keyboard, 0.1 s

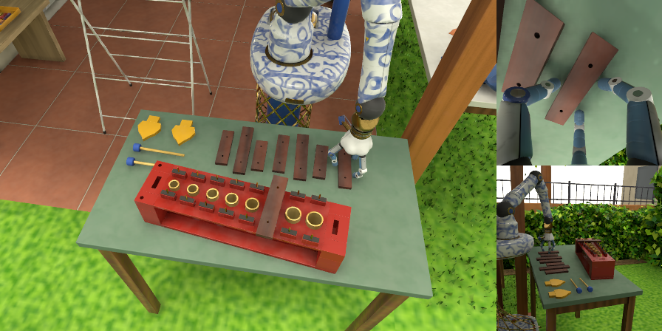R 320 881 682, 1 100 0, 99 0 -15, 66, tips 0 -41 146, 35 20 146, -35 21 146. Base. Camera 901, 0 79 61, 100 0 0

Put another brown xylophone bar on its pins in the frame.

> f2 x6 thumb 0 1 0 middle 1 -1 0
